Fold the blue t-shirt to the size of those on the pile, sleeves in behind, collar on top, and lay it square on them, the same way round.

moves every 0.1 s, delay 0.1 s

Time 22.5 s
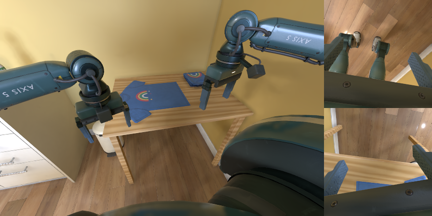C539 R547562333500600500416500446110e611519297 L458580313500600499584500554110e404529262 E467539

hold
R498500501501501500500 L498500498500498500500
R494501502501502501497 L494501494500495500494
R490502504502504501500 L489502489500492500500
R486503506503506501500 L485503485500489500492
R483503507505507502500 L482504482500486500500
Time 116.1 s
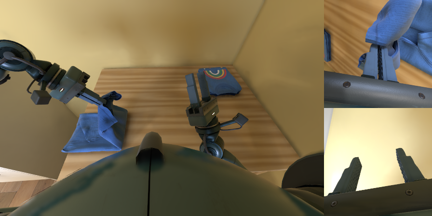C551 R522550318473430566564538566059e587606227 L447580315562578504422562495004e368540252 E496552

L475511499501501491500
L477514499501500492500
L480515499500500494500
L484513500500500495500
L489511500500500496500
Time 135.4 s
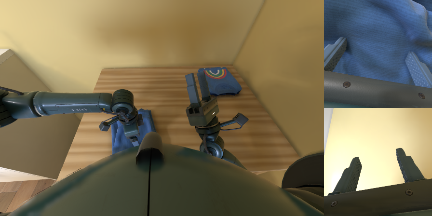C551 R522549318473430566564538566059e587606227 L471623306500600501477500597100e399555292 E496552

L509502485499509500500
L509502484500509500500
L509502483499509500500
L508502484499507500500
L507502484499504500500
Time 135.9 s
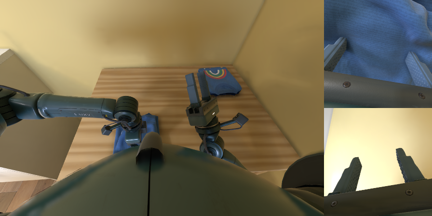C551 R522549318473430566564538566059e587606227 L476623299500600501493499600100e403556294 E496552

L505502483
L504502483499501500500
L503502483
L502502482
L501503482
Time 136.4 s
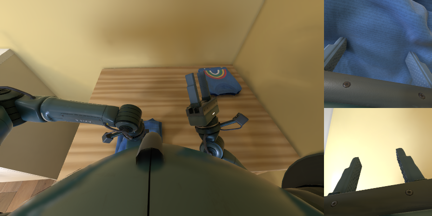C551 R522549318473430566564538566059e587606227 L478623291500600501495499600100e404558294 E496552

L500502482
L499502483
L498503484
L498502486
L498502489
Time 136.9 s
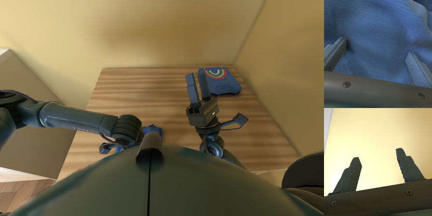C551 R522549318473430566564538566059e587606227 L478623284500600501495499600100e404560293 E496552

L498502492
hold
hold
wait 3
L499501499
L499496499
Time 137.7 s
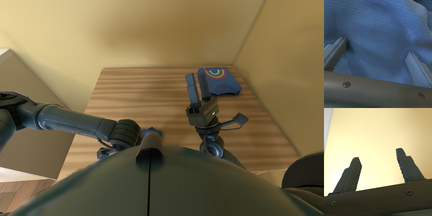C551 R522549318473430566564538566059e587606227 L478623281500600501495499600100e404560293 E496552

L500490500
L500482500
L500476501499499500490
L497473502499499500492
L494473504500499501483
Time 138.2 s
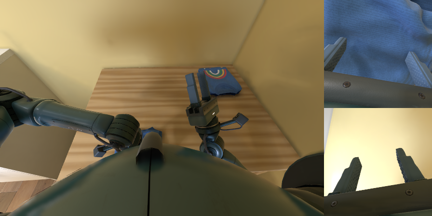C551 R522549318473430566564538566059e587606227 L478615281500600499495501600094e404555294 E496552

L489473507
L483475510500500500482
L479478512
L478482512500500500496
L481487510
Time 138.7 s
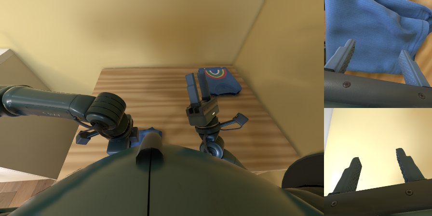C551 R522549318473430566564538566059e587606227 L470602286500600500494500600070e394547290 E496552

L485492508
L491496505
hold
hold
hold
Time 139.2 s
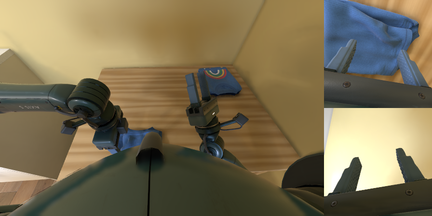C551 R522549318473430566564538566059e587606227 L465599289500600500494500600070e390545287 E496552

B496500500
B485500500
B469500500
B454500500
B444500500
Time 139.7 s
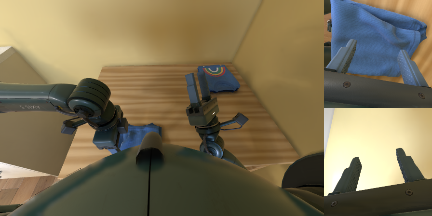C552 R522549318473430566564538566059e587606227 L465599288500600499494501600070e390545286 E496552

B443500500
B448500500
B459500500
B475500500
B489500500
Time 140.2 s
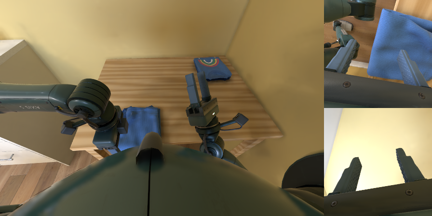C551 R522549318473430566564538566059e587606228 L465599289500600500494500600070e390545287 E496552

B490503500
B480507500
B464512500
B452515500
B444518500
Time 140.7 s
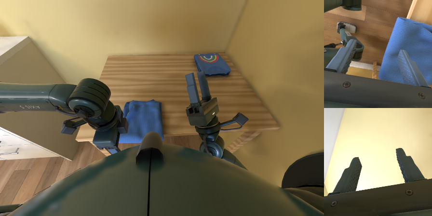C552 R522549318473430566564538566059e587606227 L465599289500600499494501600070e390545287 E496552

B440519501
B441519501
B445517500
B454514500
B466511500
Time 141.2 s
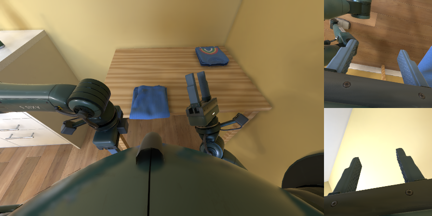C551 R522549318473430566564538566059e587606228 L465599289500600500494500600070e390545287 E496552

B480506500
hold
hold
hold
hold
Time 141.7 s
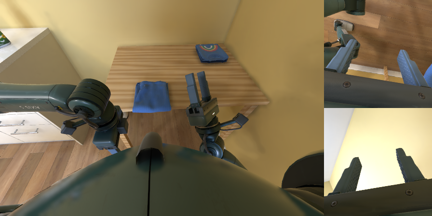C552 R522549318473430567564538566059e587606227 L465599289500600500494500600070e390545287 E496552

hold
hold
hold
R500504500e500504500 L500504500e500504500
R500511500e500511500 L500511500e500511500
R500520500e501518500 L500520500e500519500
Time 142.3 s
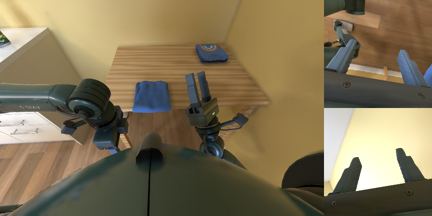C551 R522550318473430566564538566059e587606227 L465599289500600500494500600070e390545287 E496552

R500526500e502521500 L500525500e500524500
R500527500e502521500 L500527500e500525499
R500524500e501521500 L500525500e500523500
R500520500e500521500 L500521500e500521500
R500517500e498522500 L500517500e500519500
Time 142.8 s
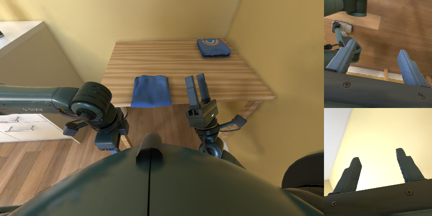C551 R522551318473430566564538566059e588605227 L465601289500600500494500600070e390546287 E496552

R500510500e496519500 L500510500e500514501
hold
hold
hold
hold
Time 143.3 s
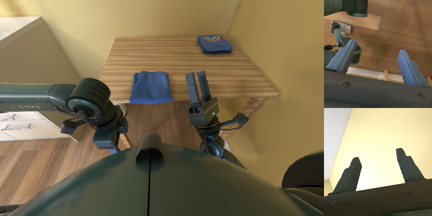C551 R522549318473430566564538566059e587606227 L465599289500600500494500600070e390545287 E496552

hold
Re503499503
Re508498507
Re512496511
R502499500500499501500e512495511 L500501499499499498500
R505499501499499503500e510495508 L499502497498499496500
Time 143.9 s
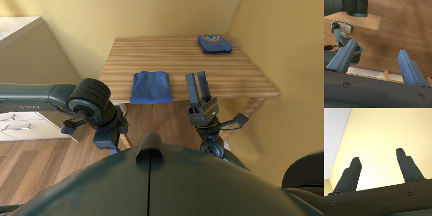C551 R522549318473430566564538566059e591604231 L465599289500600499494501600070e390545286 E496552

R508498502499498506500e508496506 L498503494495498493500
R511497502498497508500 L498504492493497490500
R513497503498495510500 L500504491492496488500
R513498504498495512500 L501503490491495486500
R513499504497495512500 L503501490490495485500
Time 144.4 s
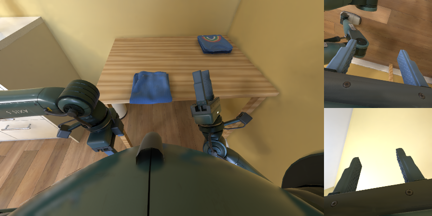C551 R528548319478429567555548569059e595603233 L464601285516598489490512599070e381548276 E496552

R511499504496495512500 L505500491490494485500
R509500505496495512500 L507498492490493485500
R508502506496496512500 L509496493490493485500
R507503506496496511500 L510495495490493486500
R506503505496496510500 L510494496490493486500
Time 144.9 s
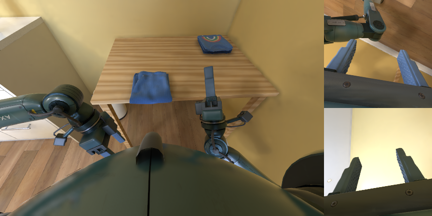C551 R533548321488430570537562569059e594603233 L468600281543587476485533593070e375550265 E496552

R504504506495496510500 L510493498491492486500
R502505506495496510500 L509491500491491486500
R502506506494496509500 L509491502491491486500
R501507507494496508500 L510490503491490487500
R500508507494496508500 L510489504491490487500
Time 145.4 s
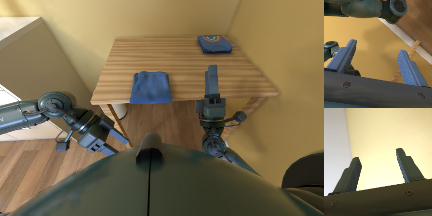C551 R535551324494435576520574565059e590605232 L473596280567569472482553583070e372551258 E496552

R499509507494496508500 L510489505491490487500
R498510506493497508500 L509489506491490487500
R497511506493497507500 L509489508491489488500
R496512506492497506500 L507489511491488488500
R495513506492497506500 L507489513491488488500
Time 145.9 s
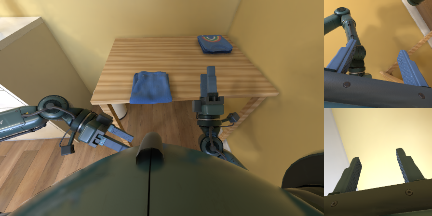C551 R534556328498444583505582556059e586607230 L478590284585547477480569569070e371553253 E496552

R494513506493497506500 L506490515492488488500
R494513506493497505500 L505491516492487489500
R493514505492498504500 L504492517491487490500
R492515504491498504500 L504493518491487490500
R491516504491498503500 L503494519492487490500
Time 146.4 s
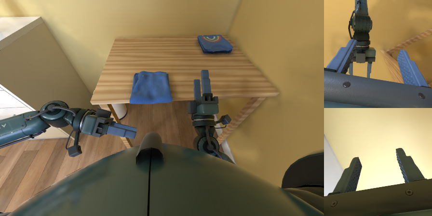C551 R530563331498456590495590544059e580609228 L480585292596527492481583553070e371556250 E496552

R490516504492498503500 L501495521492486490500e500505496
R490517504492498503500 L500496521492486491500
R489518503491499502500 L500498522492485491500
R489518502491499501500 L499500522491485492500
R489518502491499501500e497501503 L498502522491485492500
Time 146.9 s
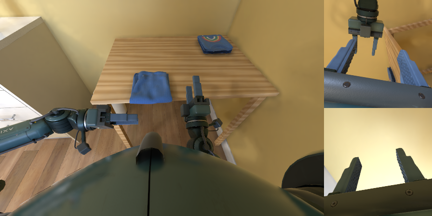C551 R525571333498470595489595530059e573610225 L481583303598511514485592536070e371560248 E496552

R489519502492499501500e505500511 L496503523492485493500
R489519501492499500500e507500513 L495504522492485493500
R488520501491499499500e505501513 L494506521492484493500
R488520500491500499500e504501514 L493508521492484494500
R489520500491501498500e503500514 L492510521492484495500
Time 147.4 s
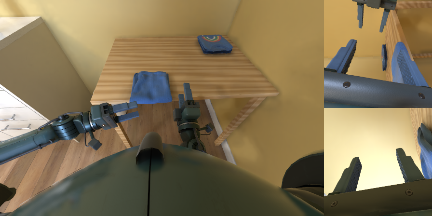C551 R519581333496485599489598515059e576610231 L478585314592503540489598517070e374568244 E496552

R489520499491501498503e502500514 L491512521492484495500
R488520499491500498500e501500514 L492515519492483495500
R488520498492500497505e500501514 L493516516492483496500
R488520498492501496500e498501515 L494517513492483496500
R487520498492502496503e493501512 L494518512492483497500
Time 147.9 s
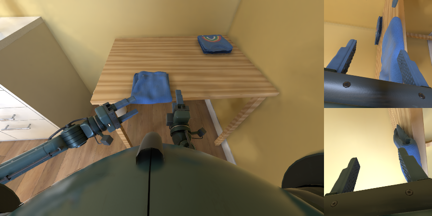C551 R513592333497500600494600500066e576610239 L475593324577504564494600501070e381582235 E496552

R487519497492502496500e491501509 L494519511492484497500
R488517497493501496500e492501511 L495519509493485498500
R490515497494501497500e495501512 L497517507494487498500
R492511498496501498500e497500511 L498512504496491499500
R495506499497501498500e498500507 L499507502498494499500
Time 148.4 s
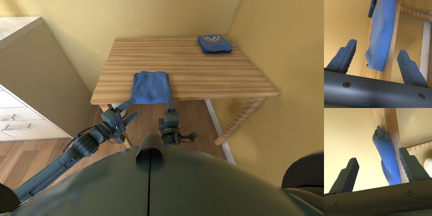C551 R507600331501512599500599488069e572611244 L472602329558510581500599487070e394596226 E496552

R498502500 L500504501
hold
R500500500
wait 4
R501500501
hold
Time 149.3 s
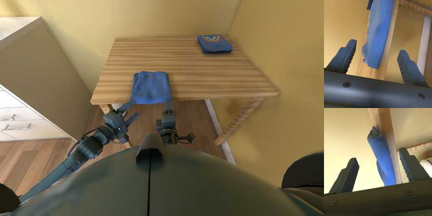C551 R506602331501514599501599486069e572611245 L472603329555511583501599486070e397597224 E496552

hold
R500500500500500500497 L499500500500500500496
R499500501 L500500501
R499501504 L500501503
R499501506 L501501505
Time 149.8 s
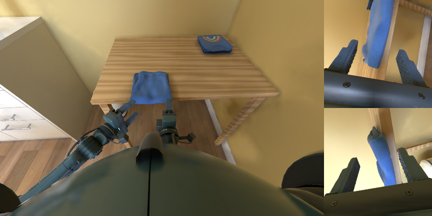C551 R506602332501514599501599486066e572611246 L472603329555511583501599486066e396597225 E496552

R499501506 L501502506
R499501505500499501497 L501502506499500501497
R500501505 L500501505
R500501506 L500501505
R500501506 L500501505
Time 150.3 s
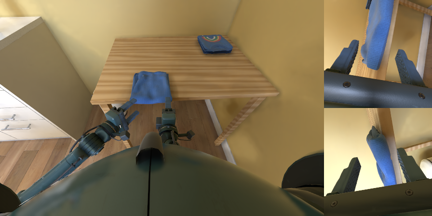C551 R506602335501514599501599486063e572611247 L472604332555512583500599486063e396597228 E496552

R499501506500500500497 L501501505500501500497
R499501506 L501501505
R499501506 L500501506500500500500
R500501506 L500501506
R500501506 L500501506
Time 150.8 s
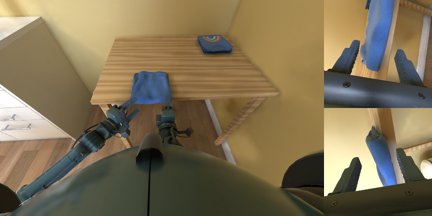C551 R506603338501514599501599486060e571611249 L473605335555512582500599486060e396597231 E496552

R499500506 L500500506
R499500506 L500500505
R500500506 L500500505
R500501506 L500500506
R499500506 L500500506
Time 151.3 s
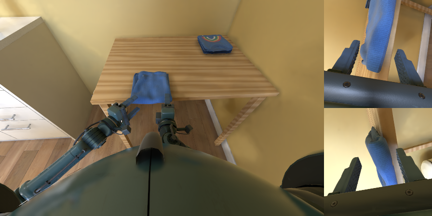C551 R506603341501514599501599486060e570611251 L473605338555512582500599486060e396597234 E496552

R499500506 L500501506
R500501505 L500501506
R500501505 L500500506
R500500506 L499500506500500500497
R499500506 L499500506500500500497
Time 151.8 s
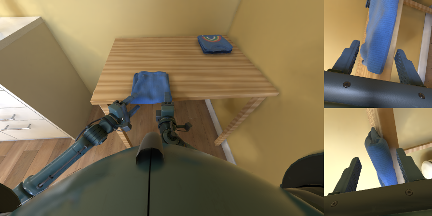C551 R505603344501514599501599486060e569610253 L473605341555512582500599486059e397597237 E496552

R499500506 L499500506
R500500506 L499500506
R500500505 L499500505
R500500503 L500500503
hold
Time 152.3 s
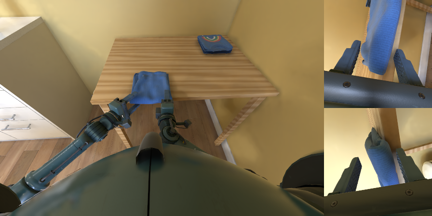C551 R505603347501514599501599486060e569610255 L472605344555512582500599486057e396597240 E496552

hold
hold
hold
R500500500500500500488 L500500500500500500491
hold
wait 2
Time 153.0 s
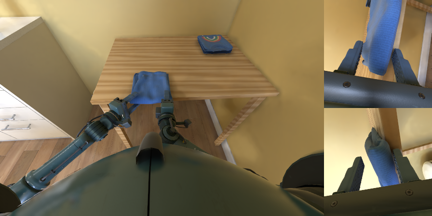C551 R505603347501514599501599486048e569610255 L472605344555512582500599486048e396597240 E496552

R500500500500500500490 L500500500500500500490
hold
hold
hold
R500500500500500500490 L500500500500500500490
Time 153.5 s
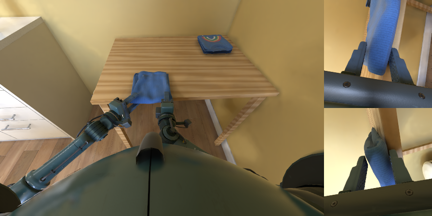C551 R505603347501514599501599486038e569610255 L472605344555512582500599486038e396597240 E496552

hold
hold
hold
R500500500500500500490 L500500500500500500490
R500500500500500500490 L500500500500500500490
R500500500500500500490 L500500500500500500490
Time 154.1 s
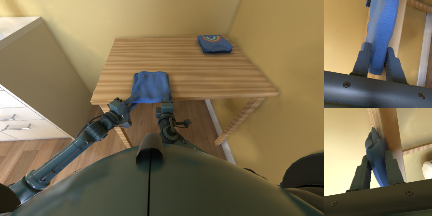C551 R505603347501514599501599486018e569610255 L472605344555512582500599486018e396597240 E496552

R500500500500500500491 L500500500500500500491
R500500500500500500495 L500500500500500500495
R500500500500500500495 L500500500500500500495
hold
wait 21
R499500500e506496511
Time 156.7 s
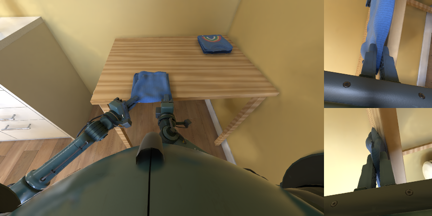C551 R505603347501514599501599486007e569610255 L472605344555512582500599486007e396597240 E496552

Re515490526
R499500500e520485537
Re519481539
Re516478539
Re513477538
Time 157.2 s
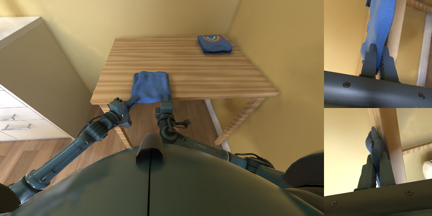C551 R505603347501514599501599486007e577602272 L472605344555512582500599486007e396597240 E496552

R499501500e509475537
Re506474535
Re503472534
R500501500e501471533
R499500499499499500500e498469532
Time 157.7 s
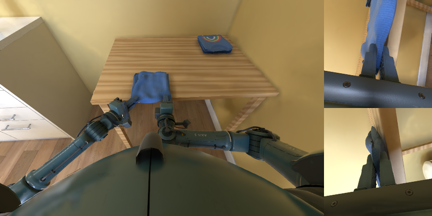C551 R505603347501513599501599487007e579588290 L472605344555512582500599486007e396597240 E496552

R499500499e495468530
Re491468528
R499501500e488468526
Re485467525
Re483466522
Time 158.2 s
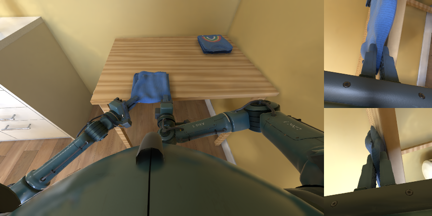C551 R505603347500513599501599487007e575571304 L472605344555512582500599486007e396597240 E496552

R500500499e481466520
R500498500499500500500e483469516 L500498500
R500494500497500500500e492477510 L500494500497500500500
R500487500494501499500e502484505 L500487501495500499500
R500481501492501499500e508483504 L500480501493500499500
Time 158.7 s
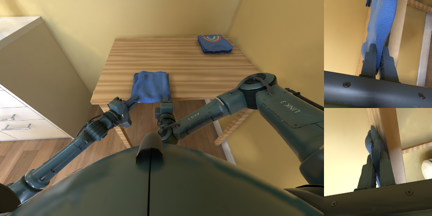C551 R505601347500516599500599484007e569558311 L472603344555514582500599483007e394595242 E496552

R500475502490500499500e511481503 L501475502490500499500
R500472503489499499500e514477503 L500471503488500499500
R500470505487499499500 L500470505487501499500
R499471509486500499500 L500471508487501499500e488473530
R499471512486500499500 L500471512486500499500e493474532
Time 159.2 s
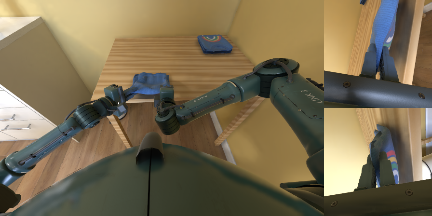C551 R505588349501535594502594465007e575546313 L472590346556528578502593465007e386582255 E496552

R499473515486500499500 L500473514486500499500e497475532
R499473516486500499500 L499473515486501499500e499475531
R499473516486500499500 L499472515486501499500
R499472515486500499500 L499471514486500499500
R498472514487500499500 L499471515487500499500
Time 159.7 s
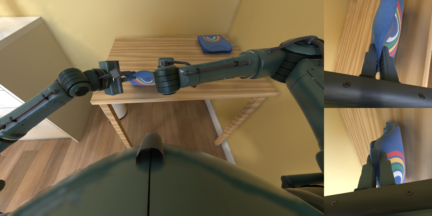C551 R505573356502558582503582442007e578535313 L472575354556546569503582443007e386570271 E496552

R497470515488499499500 L498470516487500499500
R497471515488499499500 L497470516487500499500
R498471515488500499500 L497471515487500499500
R499471514487500499500 L499470514488500499500
R501472512488500499500 L502471511489500499500
